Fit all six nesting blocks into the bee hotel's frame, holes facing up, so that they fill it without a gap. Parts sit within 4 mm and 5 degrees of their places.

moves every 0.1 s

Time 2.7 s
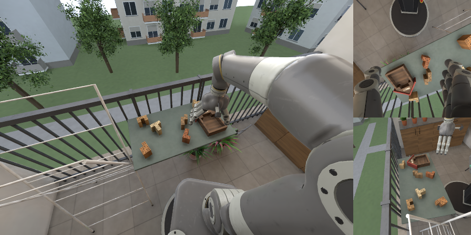C550 R544618345500600500401500515152t500408676i530590678m500590678r470590678e545524250

hold
B505500496
B519500487
B533499476
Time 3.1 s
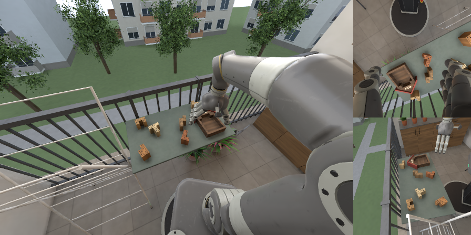C549 R544618346500600501401500515152t500408676i530590678m500590678r470590678e546524251

B541499470
B539499473
B528499481
B511500492
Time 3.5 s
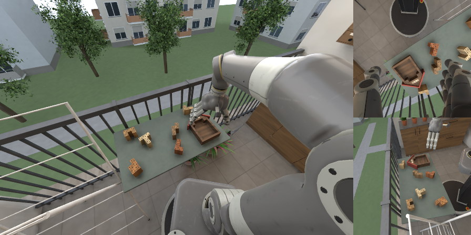C550 R544619345500600500401500515152t500408676i530590678m500590678r470590678e545524248

hold
hold
hold
hold
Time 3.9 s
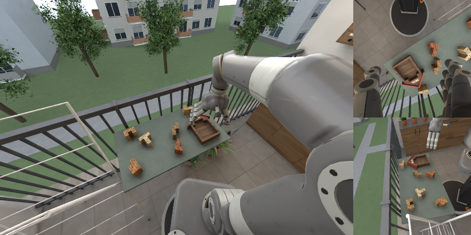C550 R544619345500600500401500515152t500408676i530590678m500590678r470590678e545524249

hold
R499501499t500501500i500499500m500499500r500499500
R495508500t500509500i500491500m500491500r500491500
R489516500t500512500i500488500m500488500r500488500
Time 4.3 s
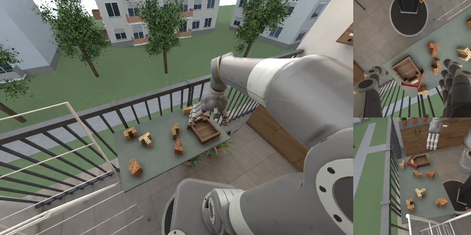C550 R542621345500600500401500515149t500413677i530585679m500585679r470585679e545524250

R480528500500501500500t500511499i500489499m500489499r500489499
R472540500500502500500t500508499i500490499m500490499r500490499
R467547501500502500500t500507500i500489500m500489500r500489500
R465549501501502500500t500507500i500488500m500488500r500488500
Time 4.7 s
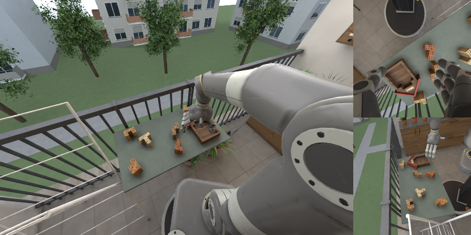C550 R529639346501600499402501518124t500423676i530571678m500571678r470571678e544524258

R465549500501502500500t500507500i500488500m500488500r500488500
R465549499501503501500t500507500i500488500m500488500r500488500
R466550500t500508499i500488500m500488500r500488500
R468548500501502501500t500508499i500488500m500488500r500488500
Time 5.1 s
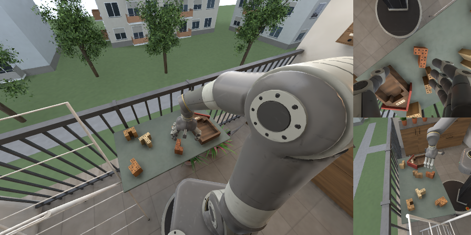C550 R514661346501600499402501522101t500432676i530556678m500556678r470556678e541527275

R472542500501502501500t500509499i500488500m500488500r500488500
R478534500t500510500i500488500m500488500r500488500
R485524499t500511500i500488500m500488500r500488500
R490515500t500511500i500488500m500488500r500488500
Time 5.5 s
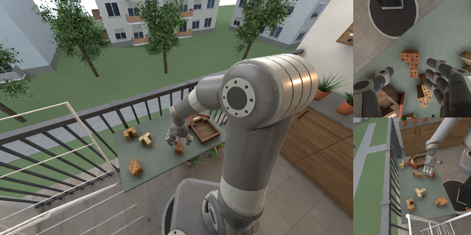C550 R505675345501600500403501523077t500442676i530542678m500542678r470542678e536531288

R495507500t500511500i500495500m500495500r500495500
Rt500512500i500495500m500495500r500495500
Rt500512500
Rt500512500
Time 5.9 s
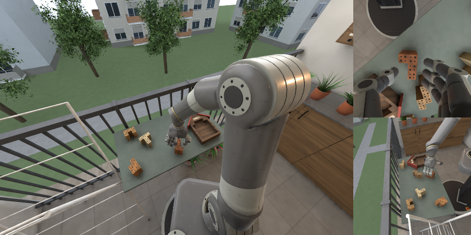C550 R504676346500600500403500523058t500455676i530536678m500536678r470536678e536532290

R500500500500501500500t500502500i500498500m500498500r500498500
Rt500508499i500494499m500494499r500494499
R500501500t500505500i500495500m500495500r500495500
R500505500i500495500m500495500r500495500
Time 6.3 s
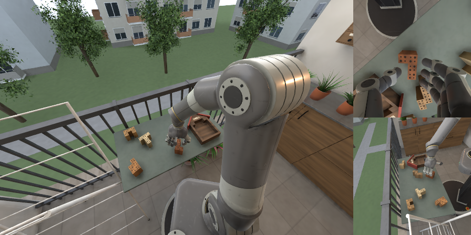C550 R504677346500600500403500524046t500462676i530532678m500532678r470532678e536532290

R500510501t500504500i500496500m500496500r500496500
R500516501t500504500i500495500m500495500r500495500
R500518501t500505500i500495500m500495500r500495500
R500515500i500496500m500496500r500496500
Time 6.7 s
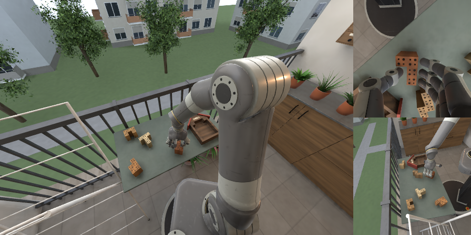C550 R504684346500600500403500524037t500466676i530527678m500527678r470527678e534534295

R500510500t500504500i500496500m500496500r500496500
R500505500t500504500i500496500m500496500r500496500
Rt500504500i500496500m500496500r500496500
Rt500504500i500496500m500496500r500496500
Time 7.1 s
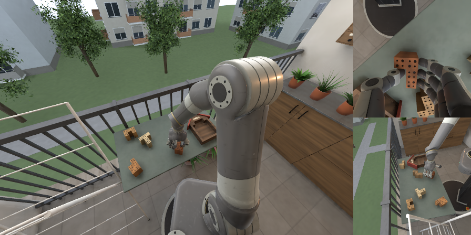C550 R504686346500600500403500524028t500470676i530522678m500522678r470522678e533536297

Rt500504500i500496500m500496500r500496500
Rt500504500i500495500m500495500r500496500
Rt500499500i500495500m500495500r500495500
Rt500503499i500499499m500499499r500499499
Rt500510497i500497498m500497498r500496498
Rt500517494i500495497m500495497r500495497
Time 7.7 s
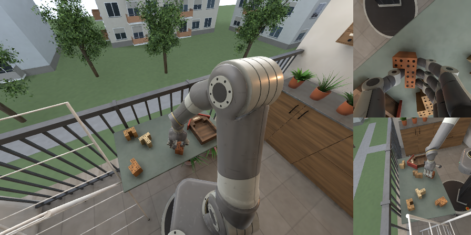C550 R504686346500600500403500524024t500472676i530519678m500519678r470519678e533536297

Rt500517495i500493498m500493498r500493498
Ri500492498m500492498
Rr500492498
R500498500t500514495i500491497
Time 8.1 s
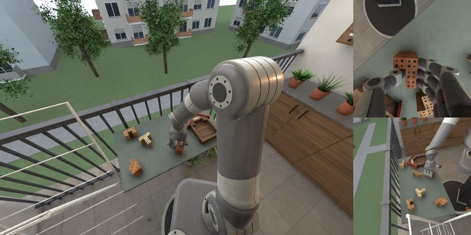C550 R504686346500600500403500524022t500474675i530520678m500520678r470520678e533536297

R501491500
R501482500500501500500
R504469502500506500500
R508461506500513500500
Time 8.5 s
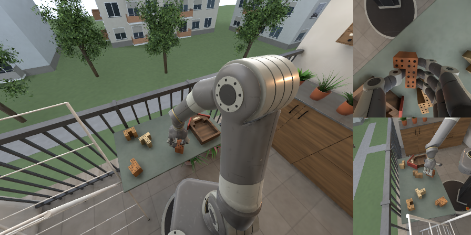C550 R505678346500600500404500528022t500474675i530519678m500519678r470519678e536532291

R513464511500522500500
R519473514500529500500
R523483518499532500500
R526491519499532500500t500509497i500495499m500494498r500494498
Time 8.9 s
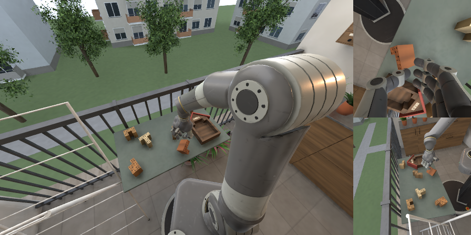C550 R513665353500600500423499564003t500486671i530512675m500513676r470512676e539529284

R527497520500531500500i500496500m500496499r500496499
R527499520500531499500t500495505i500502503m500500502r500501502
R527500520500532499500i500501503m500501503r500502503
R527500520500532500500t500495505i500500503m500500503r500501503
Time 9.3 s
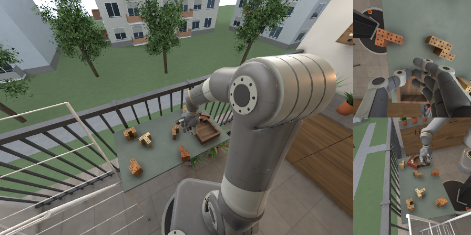C550 R523664360500600500457500590001t500487672i530511677m500511676r470511676e540531288

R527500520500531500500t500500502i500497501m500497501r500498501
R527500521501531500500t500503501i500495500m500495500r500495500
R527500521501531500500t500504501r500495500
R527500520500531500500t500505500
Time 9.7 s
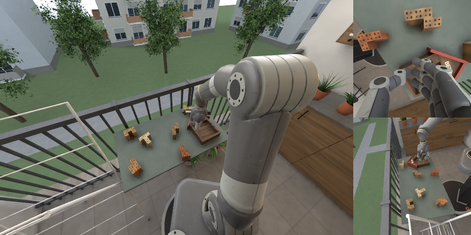C550 R537664371500600500512500599000t500485676i530508678m500508678r470508678e541533294

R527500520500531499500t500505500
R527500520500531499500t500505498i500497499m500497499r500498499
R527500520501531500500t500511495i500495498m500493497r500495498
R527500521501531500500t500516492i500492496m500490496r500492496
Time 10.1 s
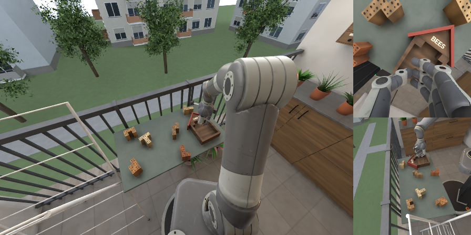C550 R548664379500600500552500585000t500488676i530506678m500508679r470506678e542537301

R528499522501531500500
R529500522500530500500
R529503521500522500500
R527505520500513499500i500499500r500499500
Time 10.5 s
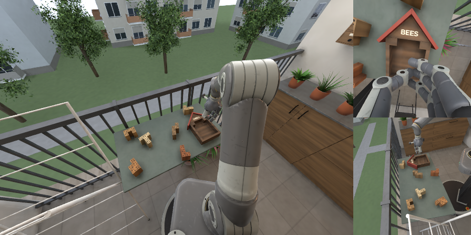C550 R562664390499600500586501551000t500492675i530499674m500509679r470499674e543542309

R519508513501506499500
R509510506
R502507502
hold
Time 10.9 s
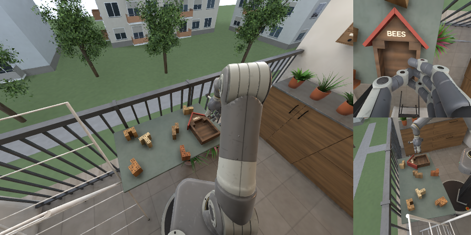C550 R567668393500600500589500546000t500492675i530498674m500509679r470498674e544545314

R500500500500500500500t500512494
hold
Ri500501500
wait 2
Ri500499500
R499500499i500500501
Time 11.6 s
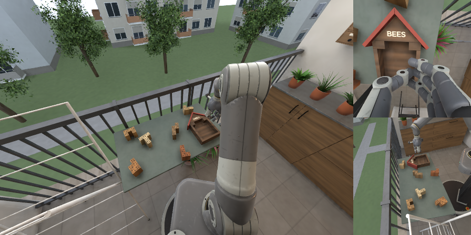C550 R567668394500600500589500546000t500492675i530499674m500509679r470498674e544545314

R494500493500498500500t500503497i500509502m500498497r500509502
R488500487500494500500t500486500i500521503m500513500r500521503
R482500480500484500500t500474501i500527503m500519500r500528503
R478501475500475500500t500476502i500529502m500524500r500530502
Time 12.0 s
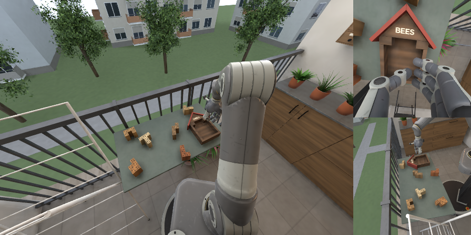C550 R564668389500600500585500552004t500487674i530511677m500514678r470510677e543542309

R478501476500469500500t500479501
R479501478500467500500i500512500
R480501479499467500500t500494500
R481501479499467500500
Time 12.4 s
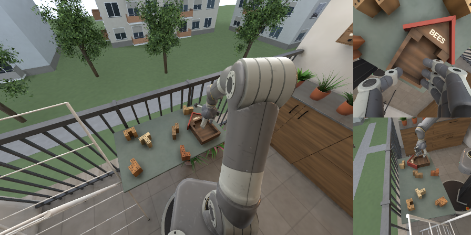C550 R553669378500600501545499589048t500463676i530535678m500535678r470535678e544537301

R481501479500466500500t500499500
R481501479500466500500
R481501478499467500500
R481501479499467500500
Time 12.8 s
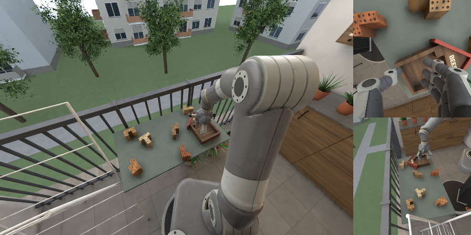C550 R544669368500600501494499600049t500462676i530536678m500535678r470535678e544534295

R481501479499467500500
R481501479499467500500
R481501479500466500500
R480501479500467501500
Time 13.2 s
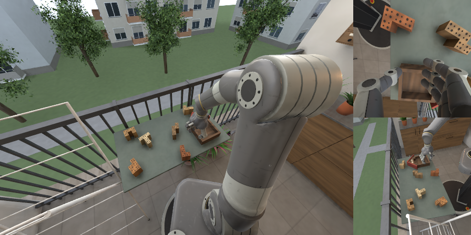C550 R536670359501600501444500583050t500462676i530536678m500535678r470536678e544531289

R481501479499467501500
R481501478499467500500
R481501479500467500500
R480502479500466500500
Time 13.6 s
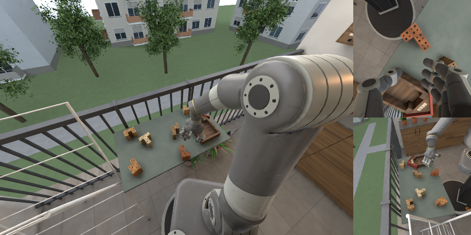C550 R527670349500600501410500544050t500462676i530536678m500535678r470536678e544529283

R480503479499466500500
R481505479499468500500
R480508478500472500500
R480511478500477500500
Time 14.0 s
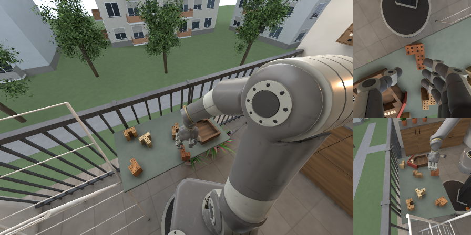C550 R518673339500600501400500496050t500462676i530536678m500535678r470536678e542528280

R485510483500486500500
R491508490500495501500
R495504494
hold
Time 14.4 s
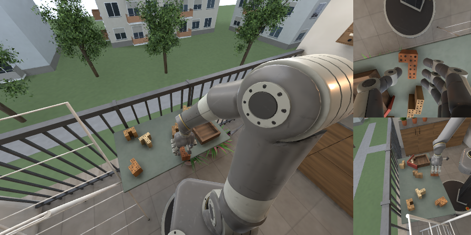C550 R513676334500600501402500483050t500462676i530536678m500535678r470536678e541528281

R500500500
hold
Rt500504500i500496500m500496500r500496500
R500505500t500505500i500495500m500495500r500495500
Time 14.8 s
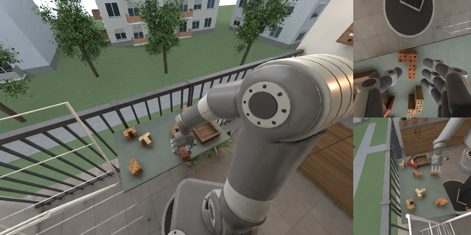C550 R513676334500600501401500483049t500463676i530535678m500535678r470535678e541528281

R500511500499500500500i500495500r500495500
R500516500t500505500i500495500m500495500r500495500
R500518501t500505500i500495500m500495500r500495500
R500515500t500505500i500495500r500495500
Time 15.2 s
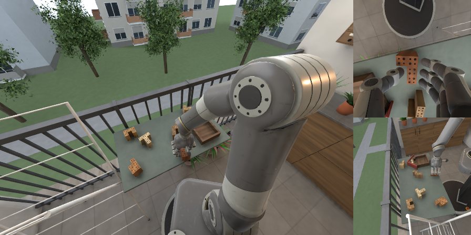C550 R513683334500600500401500483037t500469676i530529678m500529678r470529678e540531288

R500510500t500505500i500495500m500496500r500495500
R500505500t500505500i500495500m500496500r500495500
Rt500505500i500495500m500496500r500495500
Rt500505500i500495500m500496500r500495500
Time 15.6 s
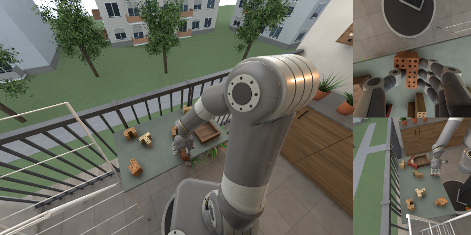C550 R513686334500600500401500483027t500474676i530523678m500524678r470523678e540532291

Rt500505500i500495500m500496500r500495500
Rt500499500i500501500m500496500r500501500
Rt500503499i500498499m500499500r500498499
Rt500509497i500495498m500497499r500495498
Rt500516494i500491497m500494497r500491497
Rt500517493i500491497m500492497r500491497
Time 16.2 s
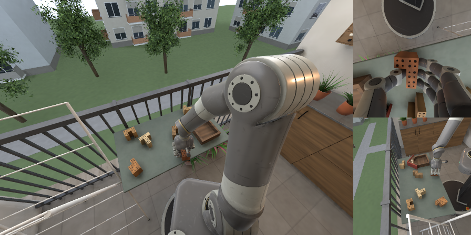C550 R513686334500600500401500483022t500476676i530521678m500522678r470521678e540532291

Ri500491497r500491497
Rt500516494
R500498500
R500491500
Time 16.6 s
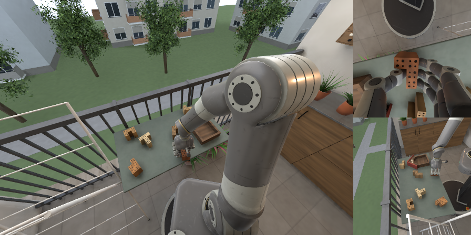C550 R513685334500600500401500483022t500477675i530522678m500522678r470521678e540532290

R501483500500501500500
R503471502500506500500
R506463506500513500500
R509466510500521500500
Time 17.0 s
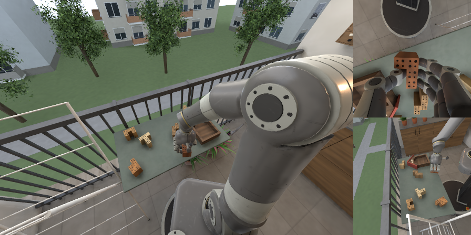C550 R514674335500600500400500493021t500477675i530522678m500522678r470521678e542528279

R513474514500528499500
R516482518499531499500
R518488520499531500500
R519494521500530500500
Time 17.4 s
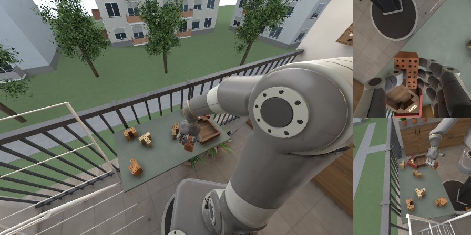C550 R522664344500600500410500543021t500477675i530522678m500522678r470521678e543527275

R519497521500530500500
R519499521500531500500
R519499521500531499500
R520500521500530499500
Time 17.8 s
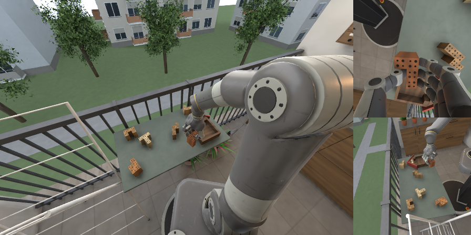C550 R530664352500600500436500577021t500477675i530522678m500522678r470521678e544528281

R519500521501530500500
R519500521501530500500
R520499521500530500500
R520499521500531500500e498505514
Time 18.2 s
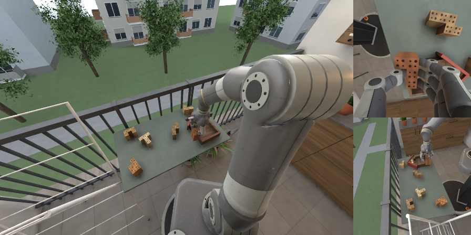C550 R539664363500600499484500599021t500477675i530522678m500522678r470521678e545531288

R519499521501531499500
R518500520501530499500
R519500521500530500500
R520499522500530500500
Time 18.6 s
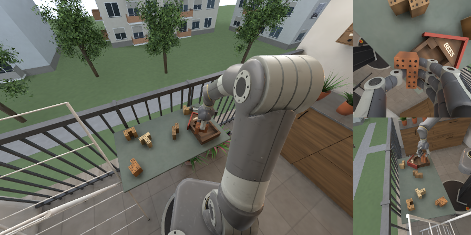C550 R547664371500600500526500597021t500477675i530522678m500522678r470521678e545533295

R520499521501530500500
R519500520501530500500
R520500521501530500500
R521500523500530500500
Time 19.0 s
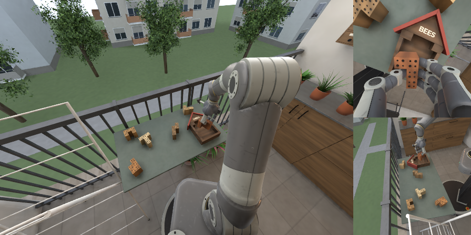C550 R557664382500600500572500570021t500477675i530522678m500522678r470521678e545537302

R522500524500529500500
R522502524501522500500
R521505523501513499500
R515508516
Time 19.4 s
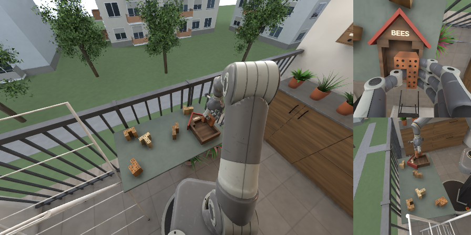C550 R566666393500600500589500546021t500477675i530522678m500522678r470521678e546543311

R507509507500501500500
R502506501
R500501500501500500500
hold
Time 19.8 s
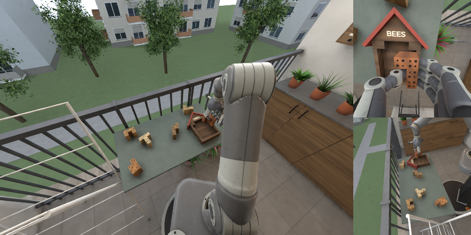C550 R567668394500600500589500546021t500477675i530522678m500522678r470521678e547545314

hold
R499503499501499499500
R498506497502499498500
R498508497502500498500
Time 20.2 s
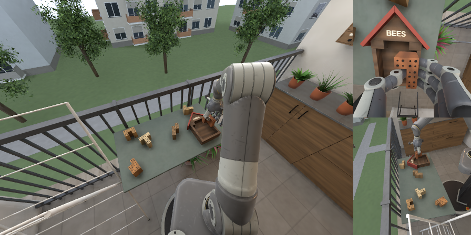C550 R567670393502600502588497547021t500477675i530522678m500522678r470521678e546545313

R499509499
R501509500
R501509501
R500512501
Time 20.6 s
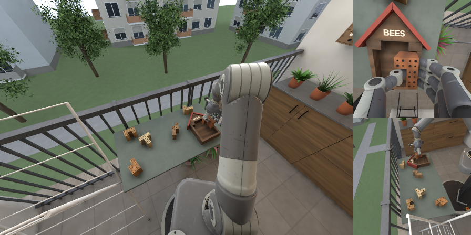C550 R567675393503600502589497546021t500477675i530522678m500522678r470521678e545546315

R500516501
R500517501
R501516501
R500511501
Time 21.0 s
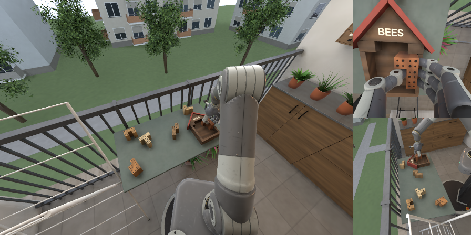C550 R567682394503600502589497546021t500477675i530522678m500522678r470521678e546549319

R500505501
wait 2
Rt500511497i500493498m500494498r500493498
Rt500504499i500497499m500498499r500498499
R500499500t500499500i500501500m500501500r500501500
Rt500498500i500502500m500502500r500502500
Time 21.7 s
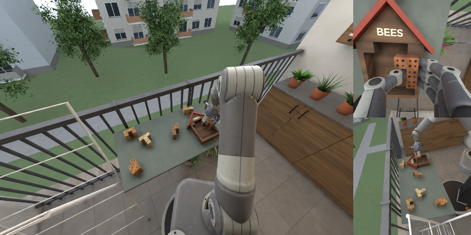C550 R567683394502600502589497546023t500475676i530522678m500522678r470522678e546550319

R500499500t500497500i500503500m500503500r500503500
R500498500t500496500i500504500m500504500r500504500
R500494499t500488500i500512500m500512500r500512500
R500489499t500480500i500519500m500519500r500519500
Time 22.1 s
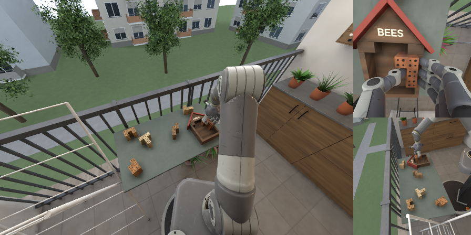C550 R567681394502600502589497546033t500471676i530527678m500527678r470527678e546549318

R500483500t500474500i500521500m500522500r500522500
R498478500t500473500i500524500m500525500r500524500
R486479498498500501500t500481500i500519500m500519500r500519500
R471483495497500502500
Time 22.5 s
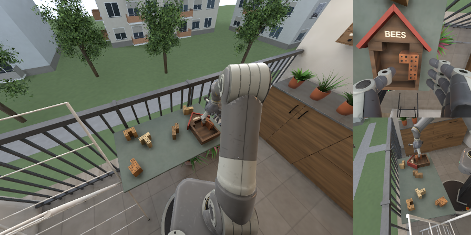C550 R566674394502600502589497546082t500446676i530551679m500551678r470551679e545546314

R455491493498500502500
R444497491
R440499491
R441501491500499500500
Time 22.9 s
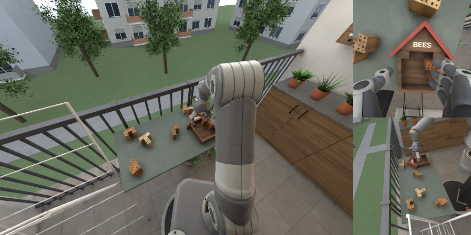C550 R541670390500600500589500546097t500439676i530559678m500559678r470559678e536543310

R441501491
R441500490500499500500
R440500490
R440500490
